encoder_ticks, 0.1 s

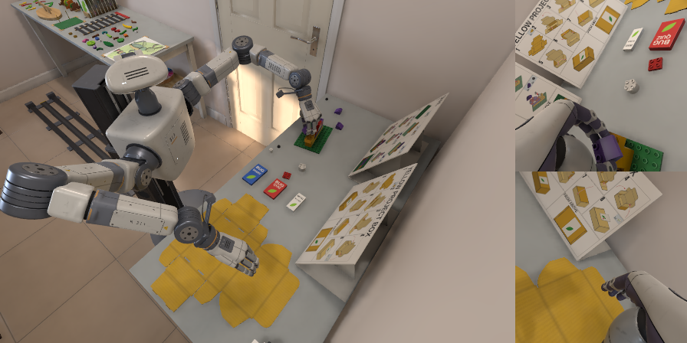R joints 0 137 -13 124 102 -24 38, 463 -376 130, 0 0 -100, 100 0 0, 96, tips 15 -12 123, 21 106 124, 4 106 125, -13 107 122, -28 104 102. L joints 113 58 -113 93 114 -51 -31, 599 270 99, 9 6 -99, -56 83 0, 25, tips 15 -25 124, 23 -66 125, 6 -66 125, -10 -43 56, -22 -42 51. Torso joints 500. Base. Camera 614 -660 930, -16 61 -78, 97 24 -2
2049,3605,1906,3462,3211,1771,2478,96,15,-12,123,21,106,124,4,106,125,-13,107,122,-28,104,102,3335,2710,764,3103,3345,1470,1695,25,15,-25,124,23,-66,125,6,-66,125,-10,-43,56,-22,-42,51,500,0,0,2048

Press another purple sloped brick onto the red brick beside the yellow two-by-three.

2047,3606,1906,3463,3209,1773,2481,96,15,-12,123,21,106,124,4,106,125,-13,107,122,-28,104,102,3390,2708,697,3124,3229,1512,1932,11,19,-58,111,22,-49,119,5,-50,118,-11,-43,56,-22,-42,51,501,0,0,2048
